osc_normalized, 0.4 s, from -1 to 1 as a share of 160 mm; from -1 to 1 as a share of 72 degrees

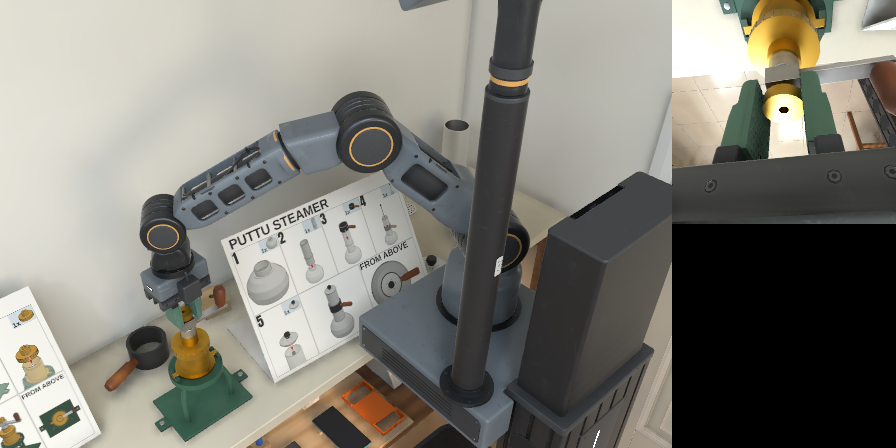R 316 470 234, -1 0 -100, 11 -99 0, 26. Base. Camera -506 782 1040, 63 -50 -60, -63 -77 -2

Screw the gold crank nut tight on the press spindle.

[0.000, 0.002, -0.001, -0.007, -0.002, -0.702, 0.99, 0.000, 0.000, 0.000]
